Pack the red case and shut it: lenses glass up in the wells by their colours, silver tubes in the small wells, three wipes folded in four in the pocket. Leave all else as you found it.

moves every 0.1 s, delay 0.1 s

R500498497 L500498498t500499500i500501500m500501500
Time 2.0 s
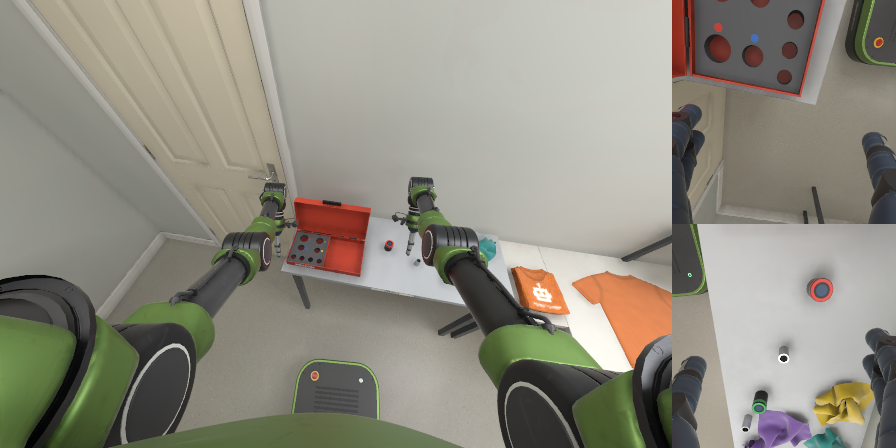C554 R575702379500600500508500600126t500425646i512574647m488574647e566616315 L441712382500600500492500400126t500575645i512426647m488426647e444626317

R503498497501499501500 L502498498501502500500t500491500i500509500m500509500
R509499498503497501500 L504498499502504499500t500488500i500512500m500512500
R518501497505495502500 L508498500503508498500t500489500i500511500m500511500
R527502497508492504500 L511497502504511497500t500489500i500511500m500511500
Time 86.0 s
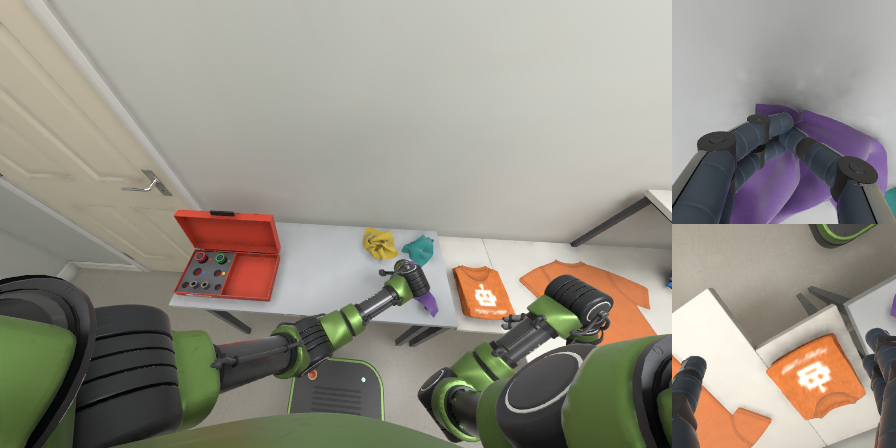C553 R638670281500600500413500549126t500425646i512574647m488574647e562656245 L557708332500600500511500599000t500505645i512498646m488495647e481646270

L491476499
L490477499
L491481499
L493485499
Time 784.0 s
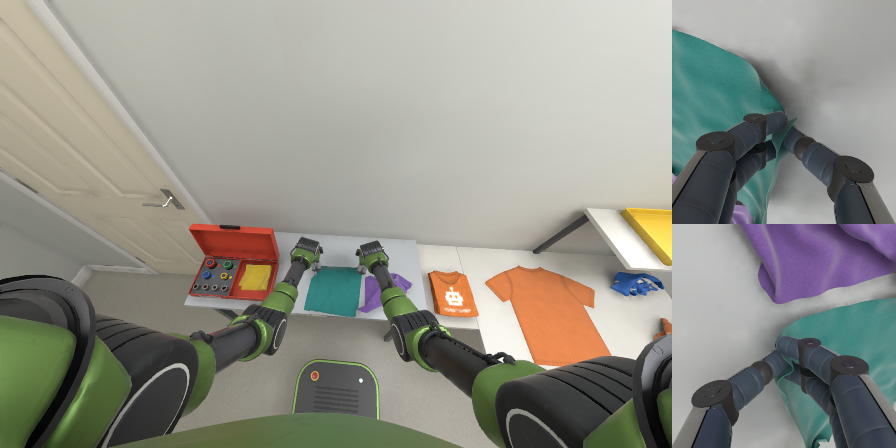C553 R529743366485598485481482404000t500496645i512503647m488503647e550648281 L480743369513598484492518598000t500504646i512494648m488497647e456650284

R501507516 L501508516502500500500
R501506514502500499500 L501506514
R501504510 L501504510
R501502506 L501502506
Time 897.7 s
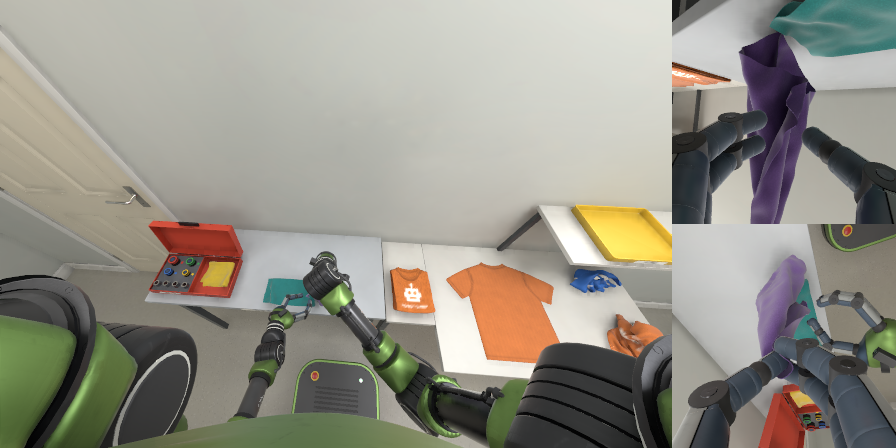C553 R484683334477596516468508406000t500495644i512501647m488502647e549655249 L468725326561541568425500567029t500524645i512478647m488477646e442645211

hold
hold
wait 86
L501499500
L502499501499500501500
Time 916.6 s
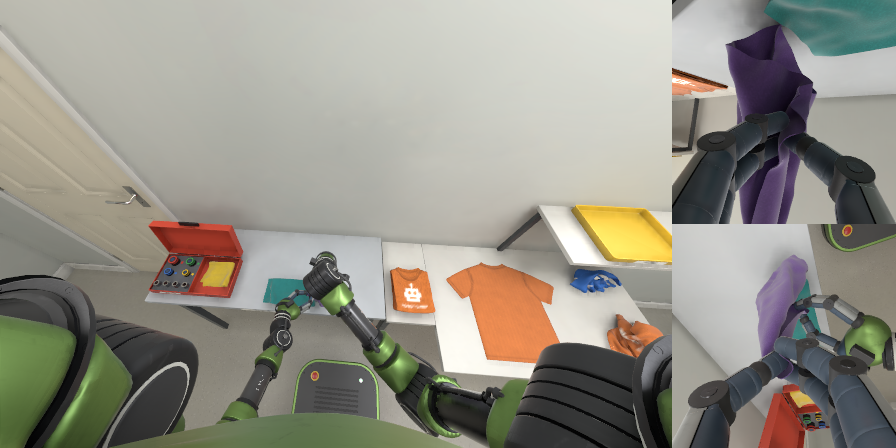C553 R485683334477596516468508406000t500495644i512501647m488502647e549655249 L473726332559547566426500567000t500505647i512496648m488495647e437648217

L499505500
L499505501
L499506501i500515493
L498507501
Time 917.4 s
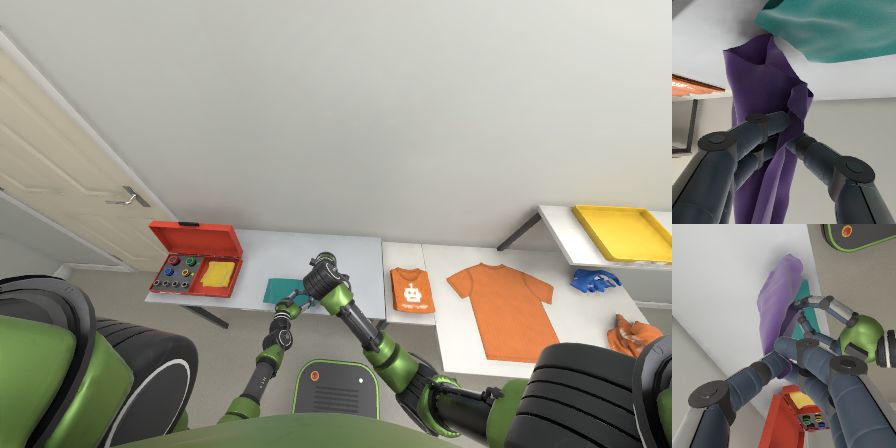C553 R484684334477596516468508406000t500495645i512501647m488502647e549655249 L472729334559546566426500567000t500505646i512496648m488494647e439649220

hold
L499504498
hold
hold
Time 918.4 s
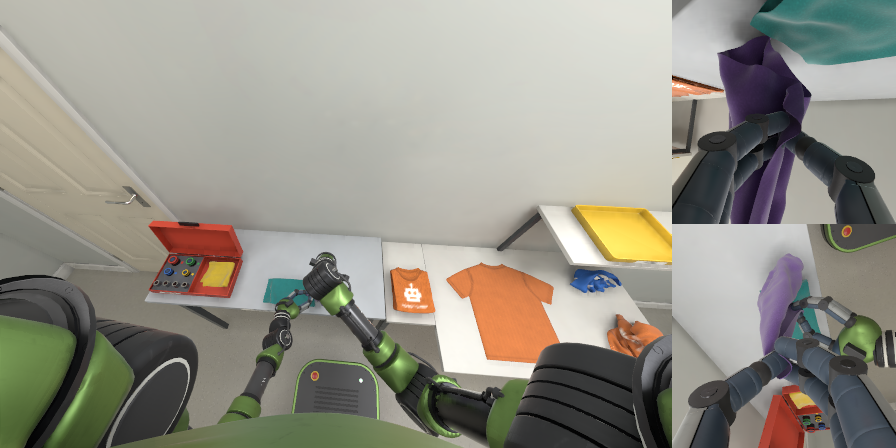C553 R484684334477596516468508406000t500495645i512501647m488502647e549655249 L471729334559546566425500567000t500505646i512496648m488494647e440649220

hold
L501503498
hold
Lt500487493i500511494m500510495
L500502498t500498497i500501497m500502497
Lt500506499i500494499m500496499
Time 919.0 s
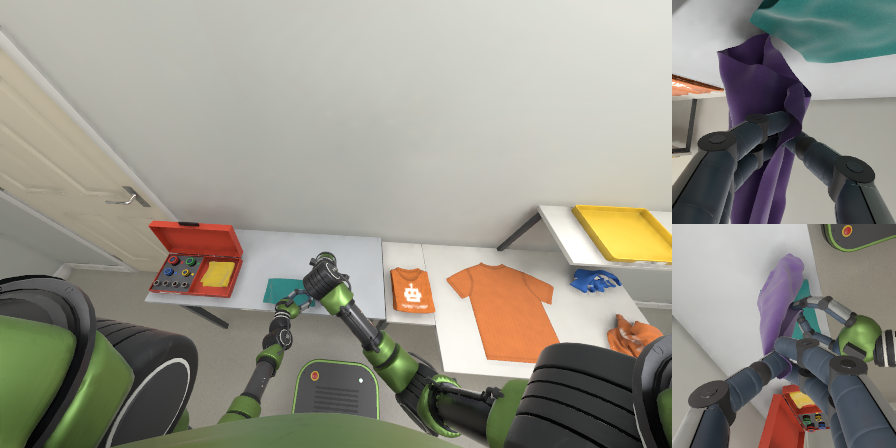C553 R484684334477596516468508406000t500495645i512501647m488502647e549655249 L472729334559546566425500567000t500505646i512495648m488493647e440649220

Lt500508499i500493499m500496499
Lt500508500i500494500m500496500
Lt500504500i500497500
Lm500499500
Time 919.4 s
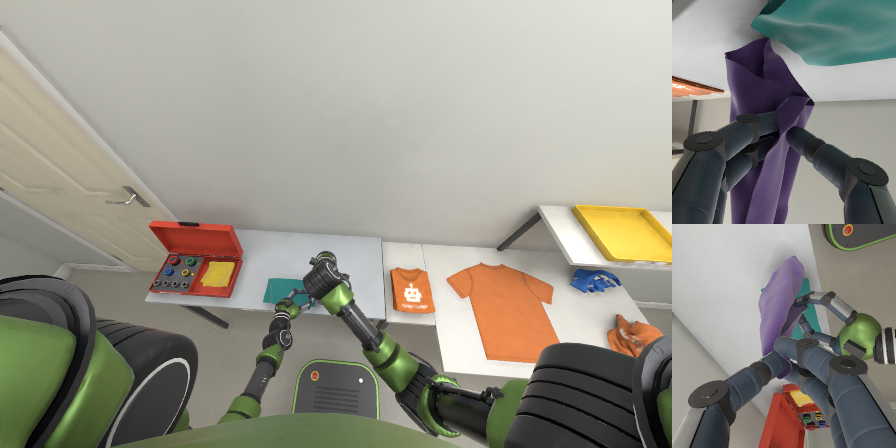C553 R484683335477596516468508406000t500495644i512501647m488502647e549655249 L472730334559546566426500567005t500512645i512489646m488489646e440649220

Lt500499500
hold
hold
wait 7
L500502498
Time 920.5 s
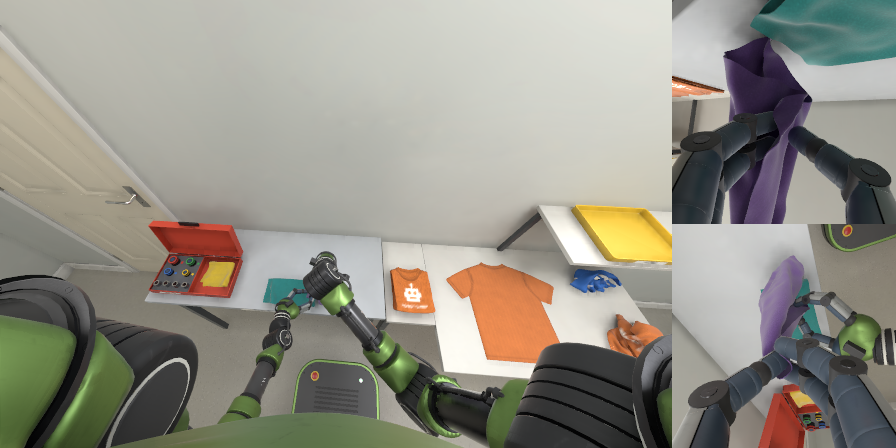C553 R485683334477596516468508406000t500495644i512501647m488502647e549655249 L472730334559546566426500567006t500512645i512488646m488488646e440649220

L499505497
L498505497499500501500
L498504498
L498502499
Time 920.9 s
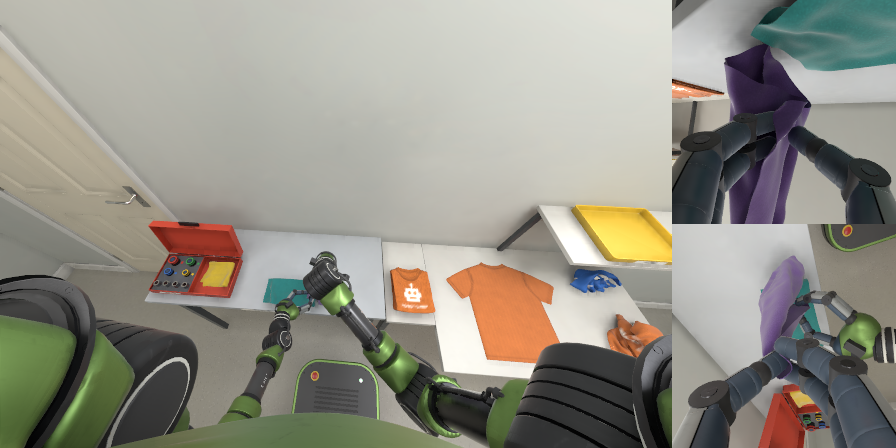C553 R485683334477596516468508406000t500495644i512501647m488502647e549655249 L471732333559547566426500567006t500512645i512488646m488488646e440649221

L499502499
L499502499
hold
hold
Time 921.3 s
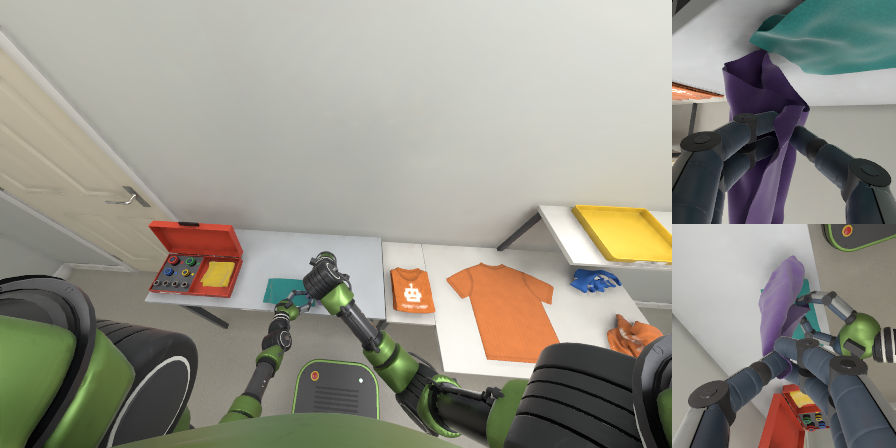C553 R485683334477596516468508406000t500495644i512501647m488502647e549655249 L470733333559547566426500567006t500512645i512488646m488488646e441649221

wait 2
Lt500496500i500505500m500504500
hold
Lt500496500i500505500m500504500
Lt500496500i500505500m500504500
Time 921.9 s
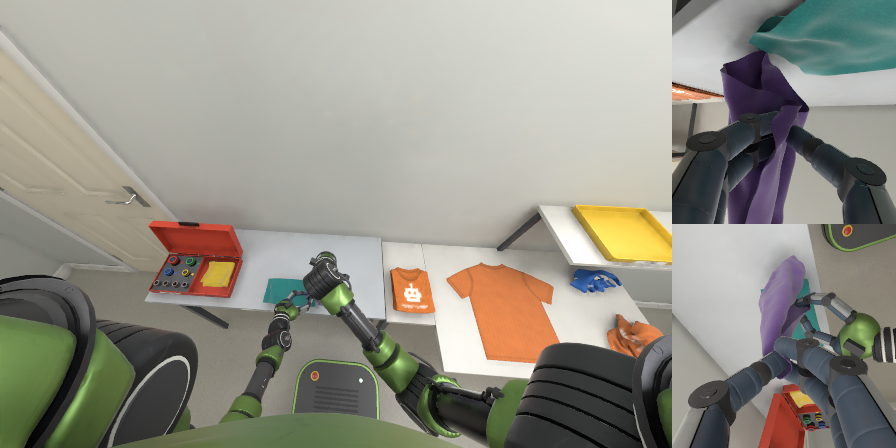C553 R485683334477596516468508406000t500495644i512501647m488502647e549655249 L470733333559547566426500567000t500508645i512493647m488492646e441649221

Lt500496500i500505500m500504500
Lt500496500i500505500m500505500
Lt500495500i500506499m500505500
Lt500499500m500506500
Lt500493497i500507497m500506497
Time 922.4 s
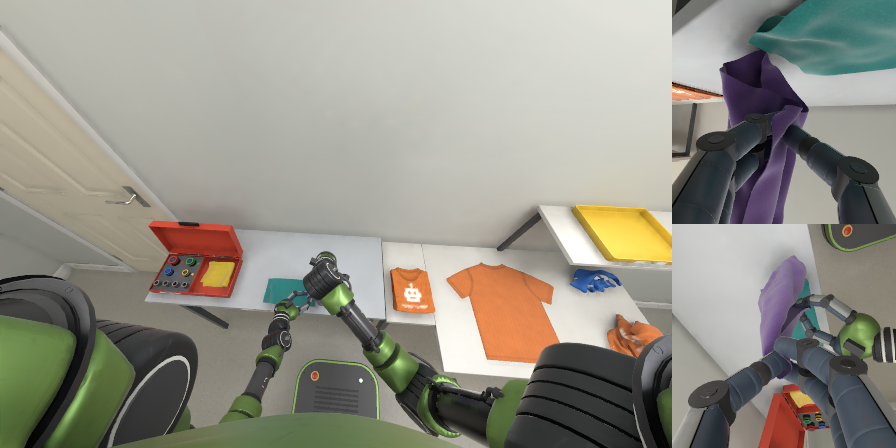C553 R485683334477596516468508406000t500495644i512501647m488502647e549655249 L470733333559547566426500567000t500508647i512496648m488495648e441649221

Lt500485492i500513494m500512494
Lt500477487i500519490m500518490
Lt500476486i500520489m500519490
Lt500477487i500519490
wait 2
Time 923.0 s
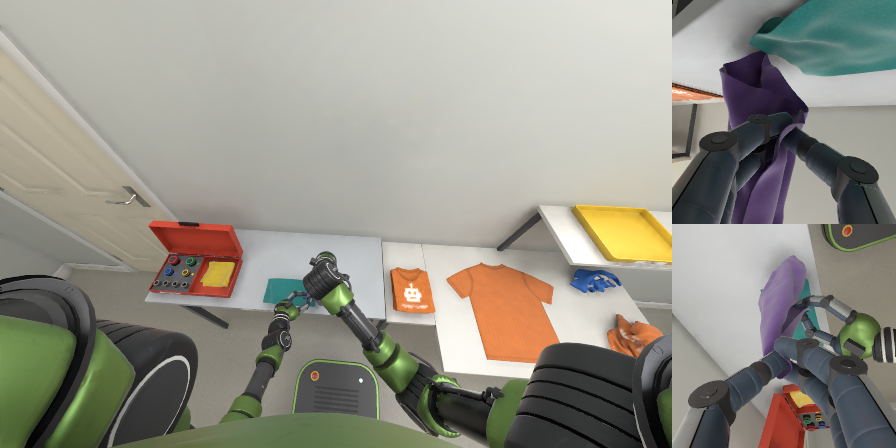C553 R485683334477596516468508406000t500495644i512501647m488502647e549655249 L470733333559548565426500567000t500505645i512498647m488496647e441649221

hold
hold
L500500499
R501499499500501501500 L500499499
R503500498500503502500 L500498498500499501500
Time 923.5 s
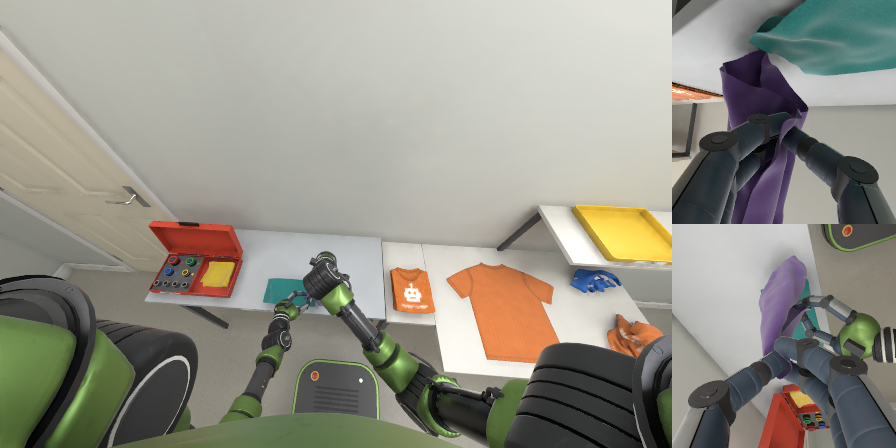C553 R484683334477596516468508406000t500495644i512501647m488502647e549655249 L470733333559547566426500567000t500505645i512498647m488496647e441649221

R505501497500506503500 L501497498500498502500
R507501496501509504500 L502496497499498503500
R509501495501511505500 L502495497498498504500
R511502494501513506500 L502494497498497504500
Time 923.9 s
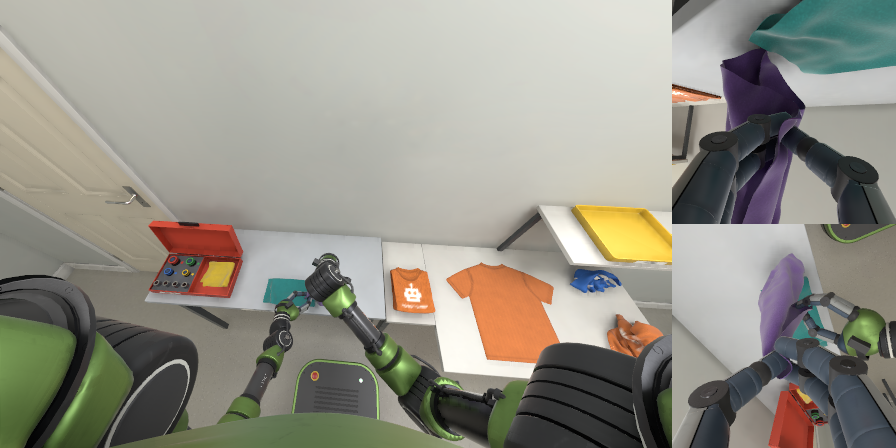C553 R487684333474595519458507409000t500495644i512502647m488502647e551655247 L470732333556550566424498565000t500505645i512498647m488496647e438649220

R512502493501514507500 L503493497498497505500
R512502493501515507500 L503494496498497505500
R512503493501515507500 L503494497497497505500
R511502494501515507500 L502495496497497505500
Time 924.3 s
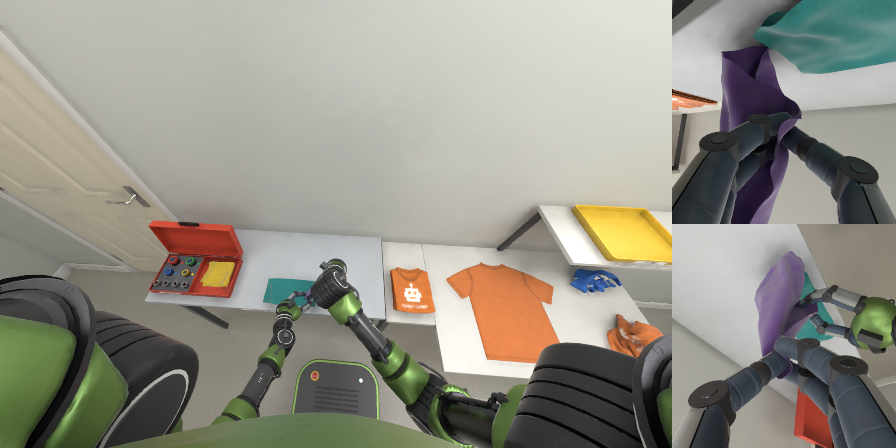C553 R491685332470592525442503419000t500495644i512502647m488502647e555655243 L471729332550555567422495562000t500505645i512498647m488496647e433648219

R511503494501515507500 L502494497497497505500
R511502493501515507500 L502494496498497505500
R512502493501514506500 L503494497498497505500
R512502493501514506500 L504494497498496505500
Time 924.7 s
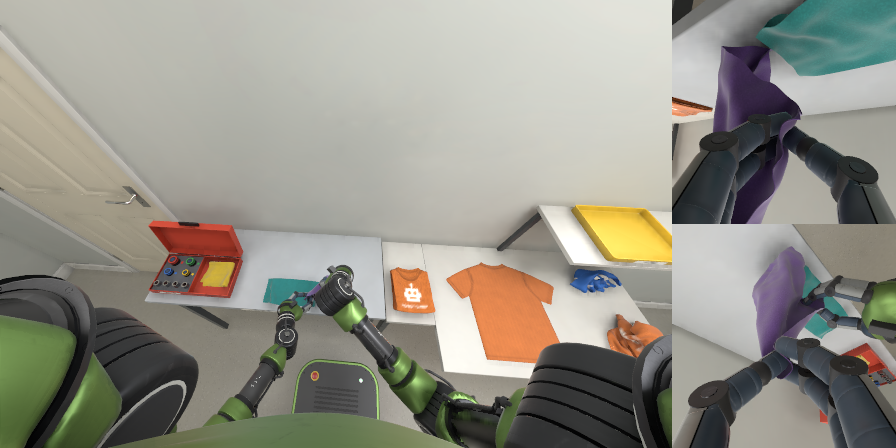C553 R494686330468589531429499429000t500495644i512502647m488502647e558655240 L471728331545560567420493560000t500505645i512498647m488496647e429647219

R511503494501515507500 L503494497498496505500
R511504493501515507500 L503493497497497505500
R511503493501515507500 L503493497497497505500
R511503493501514507500 L503493497497498506500
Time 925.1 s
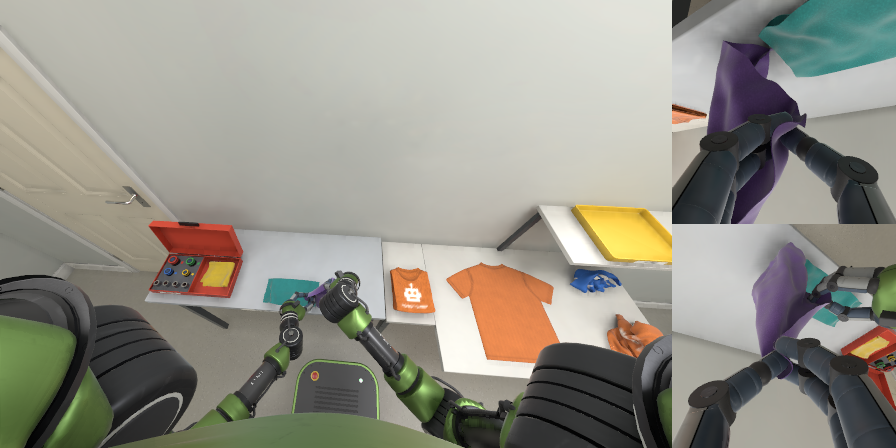C553 R498687328467586539418494443000t500495644i512502647m488502647e561655237 L472726330538564567418489557000t500505645i512498647m488496647e425647222

R511503493500514508500 L504493497497500506500
R512503493499513509500 L504493497495502507500
R513504492498513510500 L504493497494504508500
R513504492497512510500 L503492497493505509500
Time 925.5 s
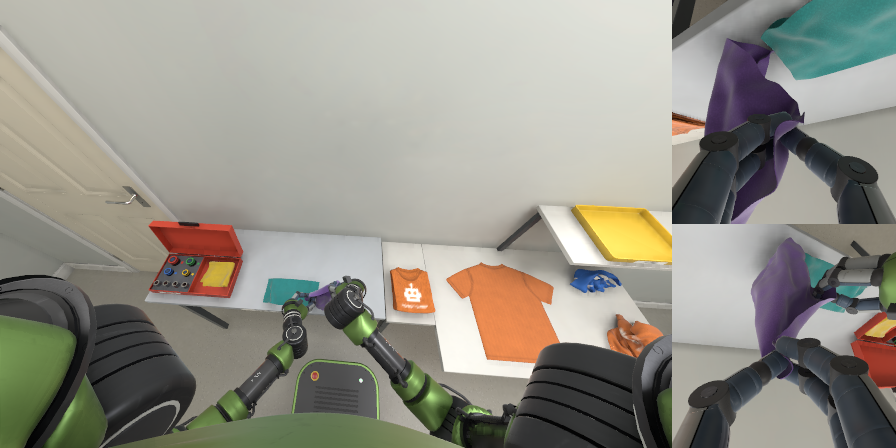C553 R502688325465582545410483460000t500495644i512502647m488502647e566654233 L473723329532571562420485558000t500505645i512498647m488496647e422647223

R513504491497512510500 L503492497493506509500
R513504492497512511500 L503492497493506508500
R512504491497512511500 L504492498494506508500
R512504492497512511500 L504492497494505509500
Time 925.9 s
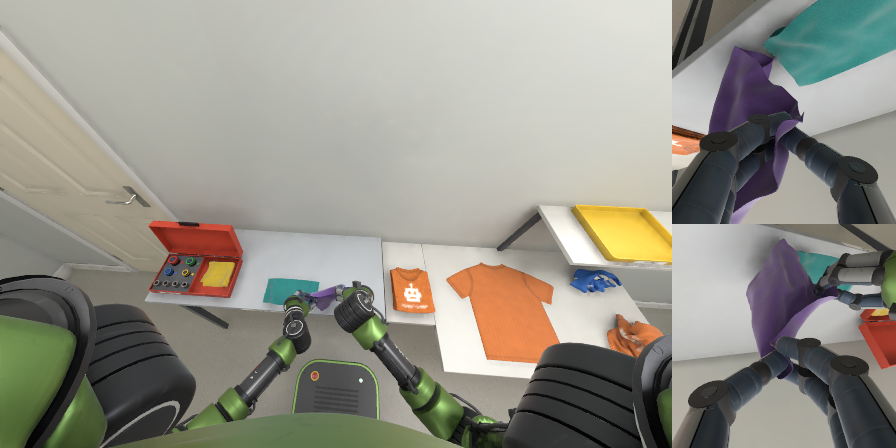C553 R507689323461579547408470474000t500495644i512502647m488502647e569653228 L474721328528580554426482565000t500505645i512498647m488495647e422647224

R512504491497512510500 L504492497494505509500
R512505491497512510500 L504493497493505509500
R512505491497512510500 L504493498493506508500
R512504492497512511500 L504493497493506508500
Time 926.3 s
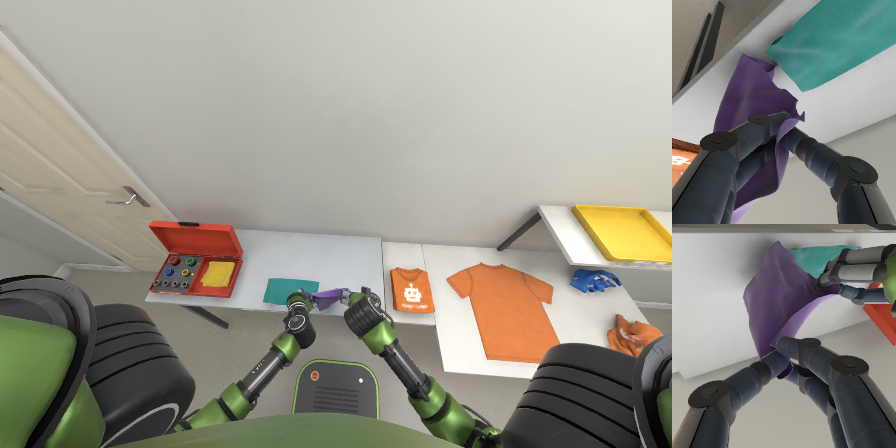C553 R511691320458575551410457489000t500495644i512502647m488502647e572651223 L476718327522586545433480571000t500505645i512498647m488495647e423648226

R512504491497512511500 L504492497493506508500
R512504491497513511500 L505492497493505509500
R511505491497512510500 L505492498493505509500t500479488
R511505492497512510500 L504493498493506508500
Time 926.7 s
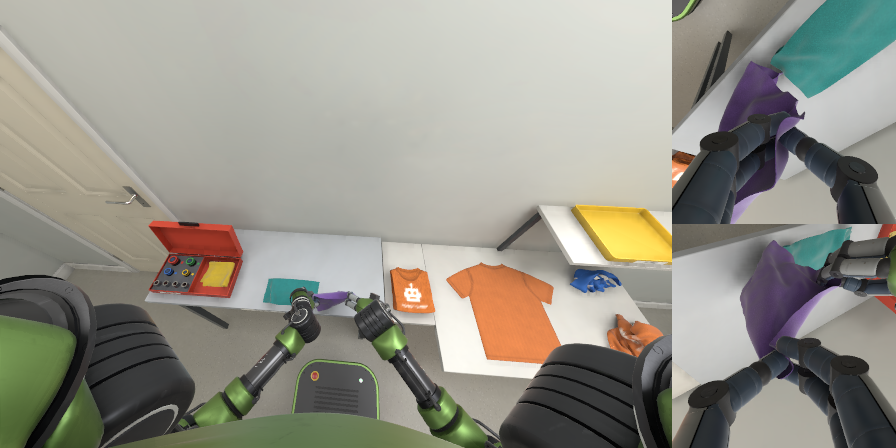C553 R514692317457572554415447503000t500495644i512503647m488502647e574650218 L477716326516591537439479577000t500504645i512498647m488495647e424649227

R510505492496511511500 L504494498493507506500
R509504493494510511500 L503494499493509504500
R508504494493509511500 L503494498492510502500
R507503494493509511500 L502494498492511501500
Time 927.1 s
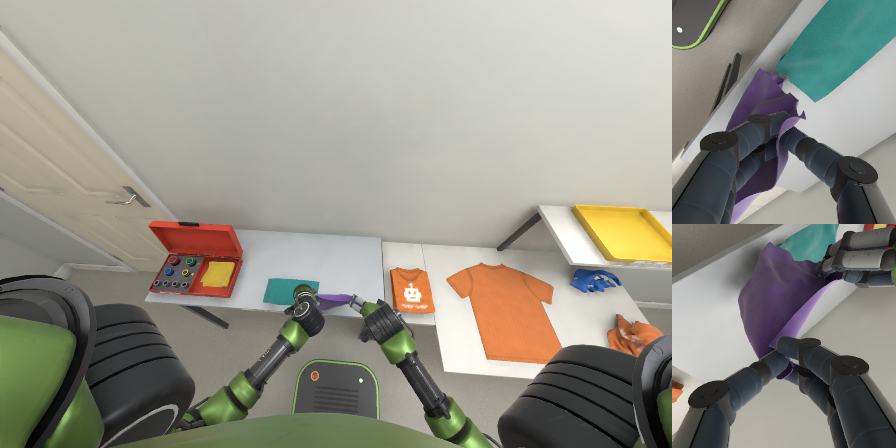C553 R518694314454569556426435519000t500495644i512503647m488502647e573648212 L478714325513596526450483585000t500504645i512497648m488495647e426650229

R507504494493509512500 L503494499492511501500
R507504494492509512500 L503494499492511501500
R507504494492509512500 L503494499492511501500
R507504494492508511500 L503494499491510500500
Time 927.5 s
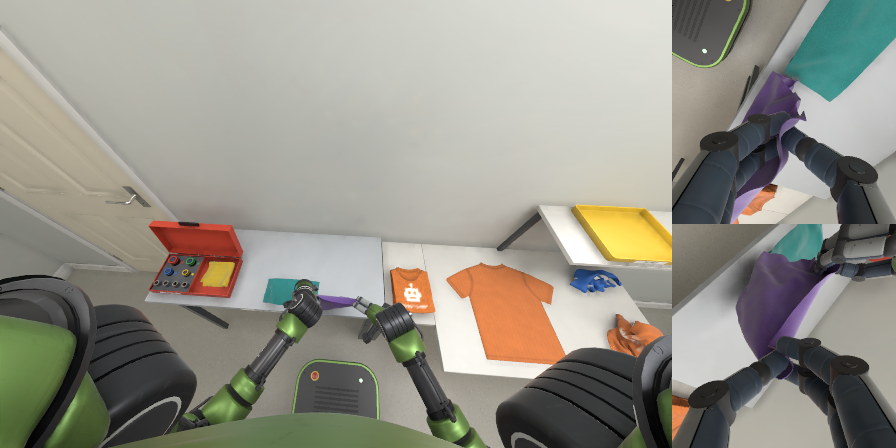C553 R521696312450567555439428533000t500495644i512503647m488502647e570647208 L479712324514598515462492592000t500504645i512497648m488495647e429651230

R506504494492508511500 L503495499491510500500
R506504495492509511500 L503495498492510501500
R507504495492509511500 L503495499492511501500
R507504494492509511500 L503495499492511501500
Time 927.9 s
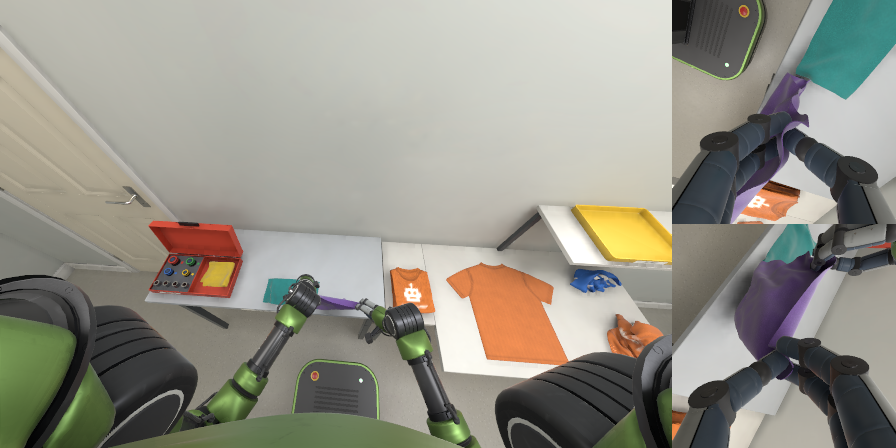C553 R523697311447565554454424546000t500495644i512503647m488502647e565646205 L480710324514599502474501597000t500504645i512497648m488495647e432652232

R507504494492508512500 L503495499491511501500
R507505494493509512500 L504495499492511501500
R507505494493509512500 L503495499492510501500
R507504494492509511500 L503495498492510501500
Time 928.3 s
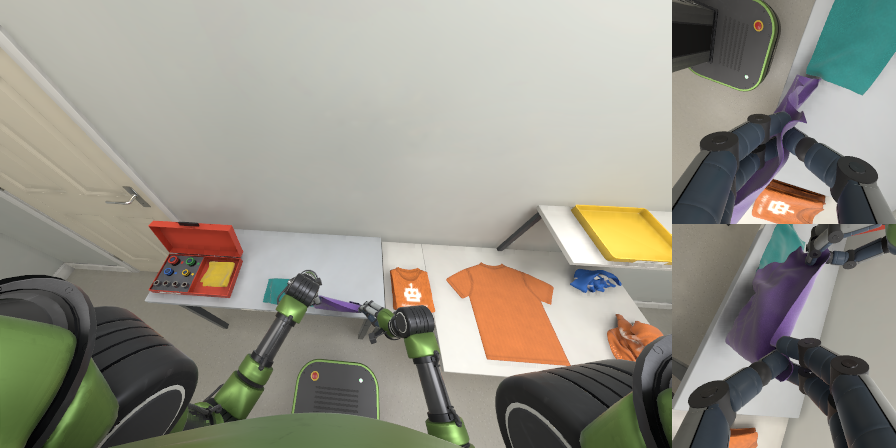C553 R525699308444562554471423557000t500495644i512503647m488502647e559646202 L481709323512599490487511599000t500504645i512497648m488495647e436653235

R507504494492508511500 L504495498491510500500
R506504494492508511500 L504495498491511500500
R506504494493508511500 L503495499492510500500
R505503495494508510500 L502496499493509501500
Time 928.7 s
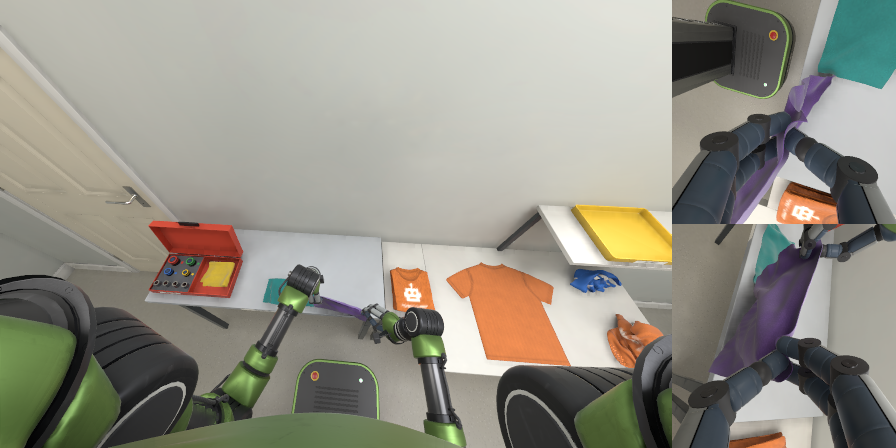C553 R528701307441559555488426567000t500495644i512503647m488502647e553646202 L483707322510597478500522598000t500504645i512497648m488495647e439654240

R505503496495506508500 L502496499494507501500
R503502496496504506500 L502497499496506501500
R502501497497503503500 L501498499497504500500
hold
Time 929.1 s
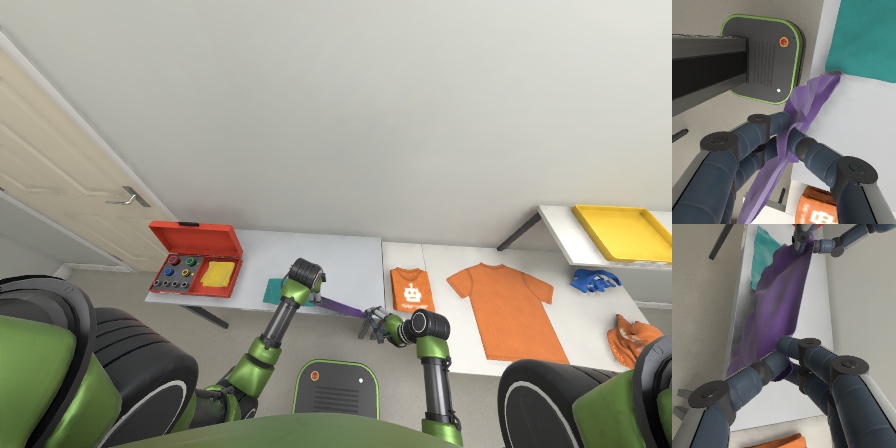C553 R529701305439557555497429570000t500495644i512503647m488502647e549646202 L483706322507596473507527596000t500504645i512497648m488495647e441654243

R501500499
hold
hold
R500500499 L500499500
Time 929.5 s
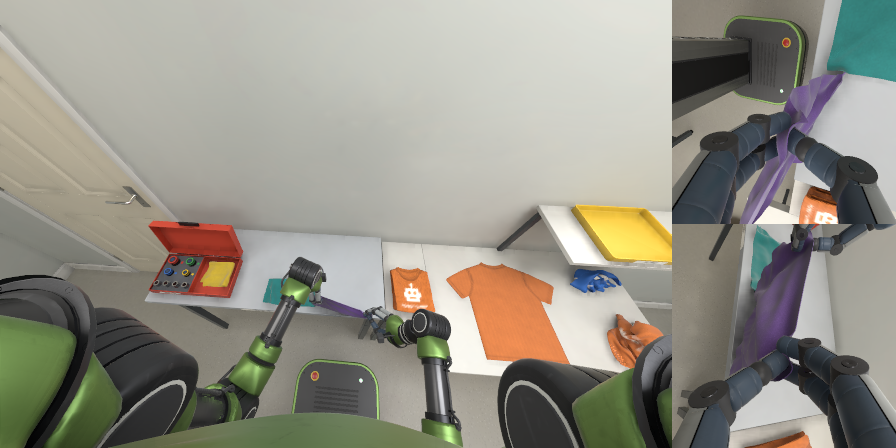C553 R529701305440557555499430571000t500495644i512503647m488502647e549646203 L483706322507596471508528596000t500504645i512497648m488495647e441654244

hold
hold
hold
hold
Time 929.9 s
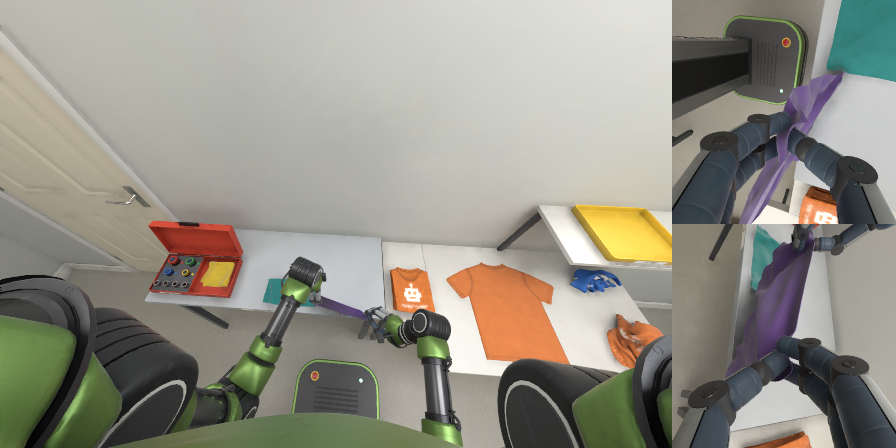C553 R529702305440558555498430571000t500495644i512503647m488502647e549646202 L483706322507596471508528596000t500504645i512497648m488495647e441655244

hold
hold
hold
hold
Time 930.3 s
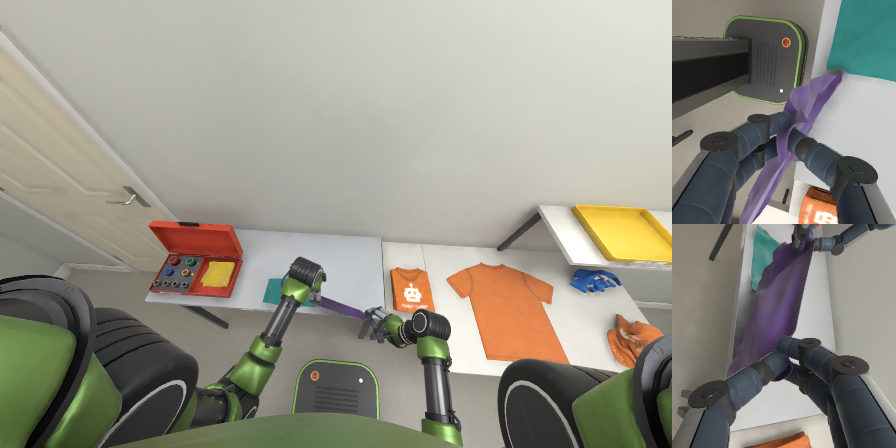C553 R529702305440558555498430571000t500495644i512503647m488502647e549646202 L483706322507596471508528596000t500504645i512497648m488495647e441655244

hold
hold
hold
hold
hold
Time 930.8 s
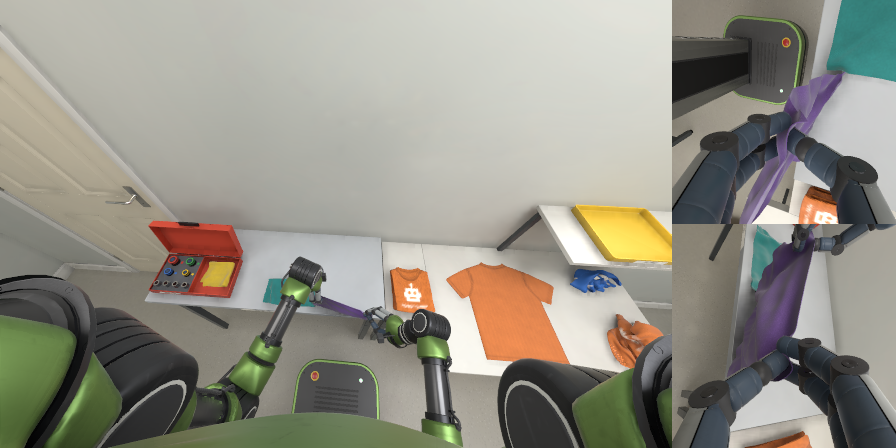C553 R529702305440558555498430571000t500495644i512503647m488502647e549646202 L483706322507596471508528596000t500504645i512497648m488495647e441655244

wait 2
R499501497 L500500498
R499502493501500500500 L499501496
R498503489 L499501494
R498503487501501499500 L499501493
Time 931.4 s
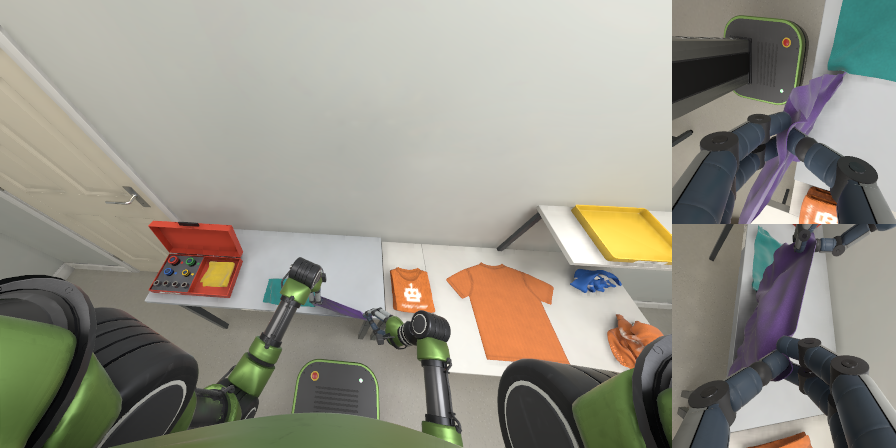C553 R529702303440557556498429571000t500495644i512503647m488502647e549645201 L483706321507596471508528596000t500504645i512497648m488495647e440654243

R498504486501501499500 L499500493
R498504486501501499500 L499500493
R498503488501501499500 L500500494
R499502491 L500501495
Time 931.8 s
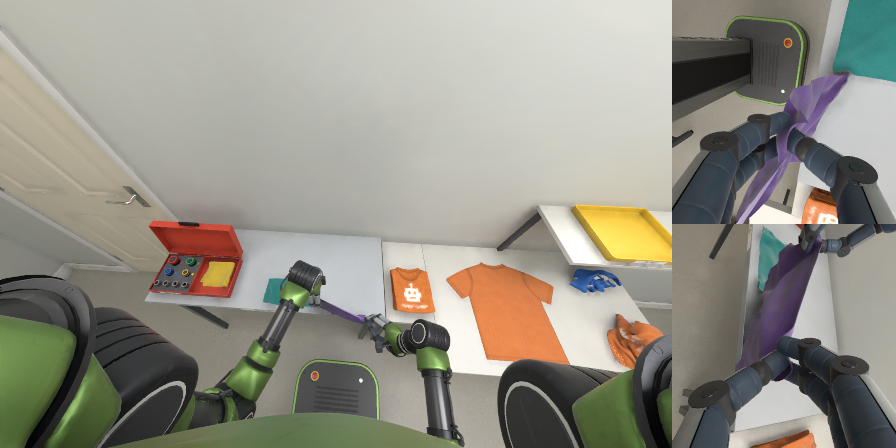C553 R528704299441557557498429570000t500495644i512503647m488501647e549643197 L483706319507596471508528596000t500504645i512497648m488495647e440654242

hold
R500501497
hold
hold
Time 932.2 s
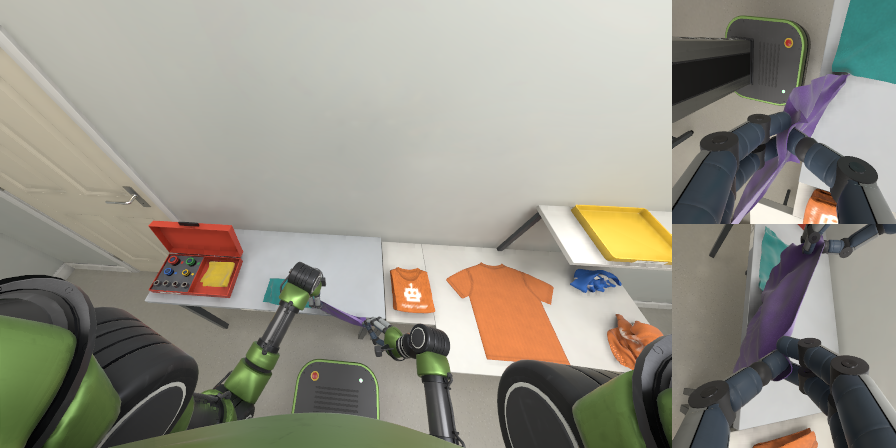C553 R528704298441557557498428570000t500495644i512503647m488502647e549641195 L483707318507596471508528596000t500504645i512497648m488495647e439654241

hold
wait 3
R500500500
R500505500e500505500 L499505499e500505499
R500513500e500513500 L499513499e500513499
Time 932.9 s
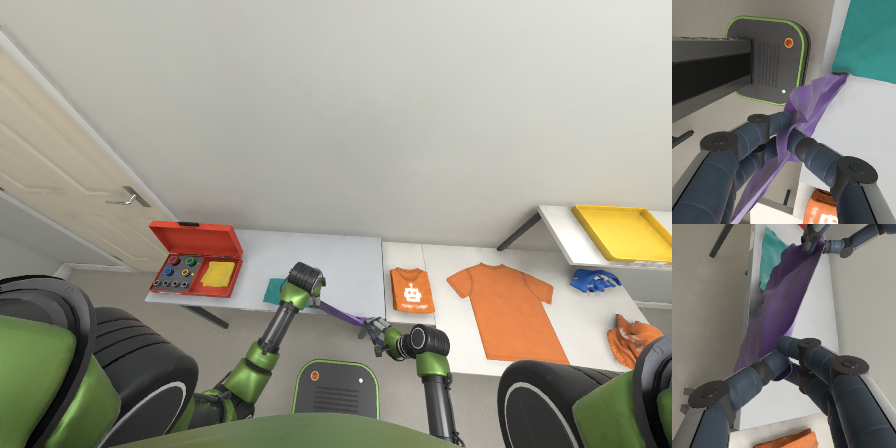C553 R528704298441557557498428570000t500495644i512503647m488502647e549641195 L483707318507596471508528596000t500504645i512497648m488495647e439654241

R500521499e500521500 L500521499e500521499
R500525499e500524500 L500525500e500525500
R500524499e500525499 L500524500e500525500
R500518500e500520499 L500518500e500521500
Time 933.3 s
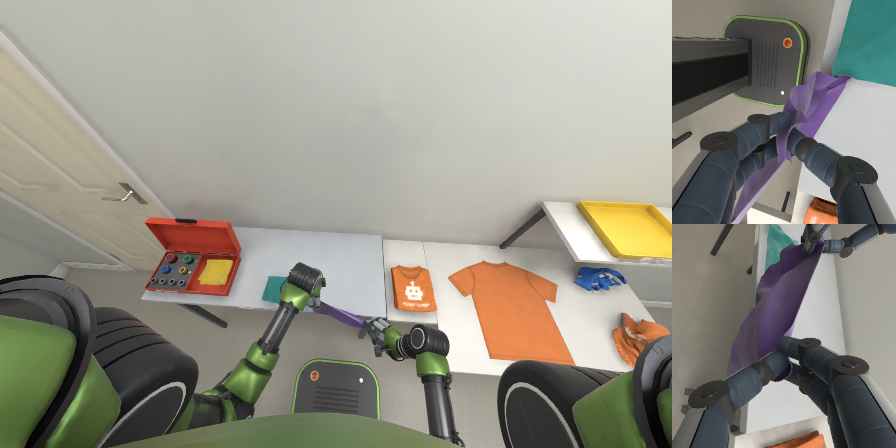C554 R529709296441557557498428570000t500495644i512503647m488502647e551646192 L484711316507596471507528596000t500504645i512497648m488495647e440658238

hold
hold
hold
hold
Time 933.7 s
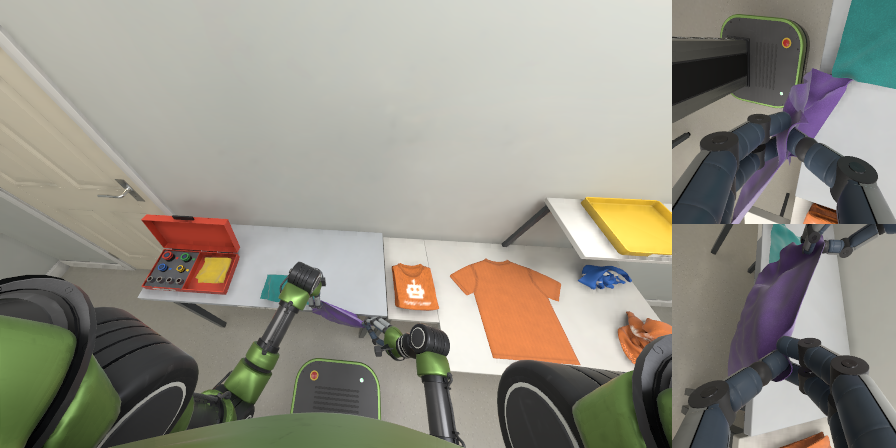C554 R528707293441557557498428570000t500495644i512503647m488501647e551644190 L483709313507596471507528596000t500504645i512497648m488495647e440657235

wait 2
R501500502 L499499502
R501500506 L499497505
R502501511 L500495508501499500500
R502501515 L500494511
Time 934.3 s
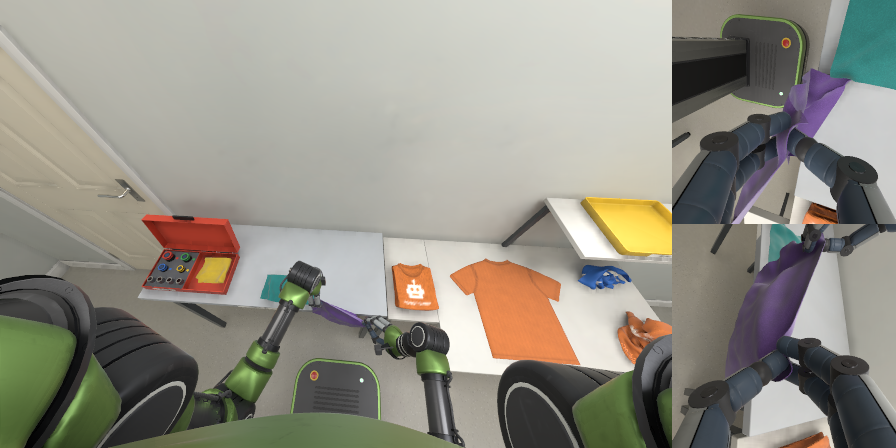C554 R528707295441557557498428570000t500495644i512503647m488502647e551646192 L483709315507596472507528596000t500504645i512497648m488495647e441657236

R503501518499499500500 L500492514
R503501520499499501500 L500491516
R503501521 L500491516
R503502520499500501500 L500492516501500500500
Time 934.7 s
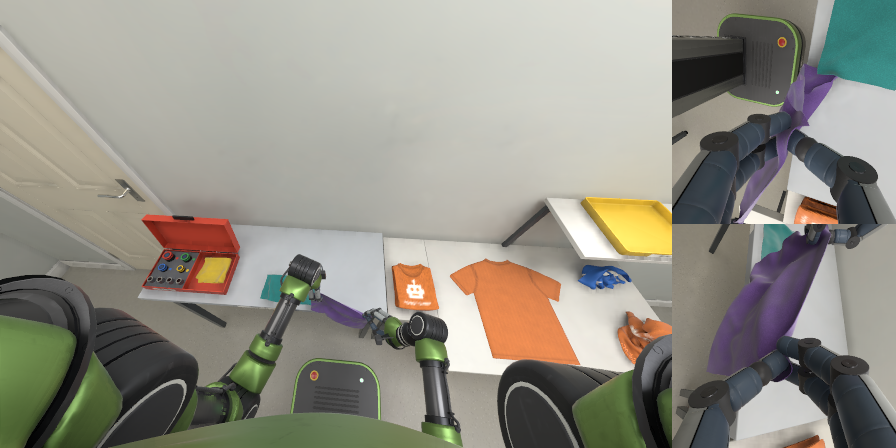C554 R529708301440557556497429570000t500495644i512503647m488502647e551648197 L483706319507596472506527596000t500504645i512497648m488495647e442658239

R503502521499500500500 L501493516
R503502521 L501494517
R503503520499499500500 L501495517501499500500
R503503520 L500497517
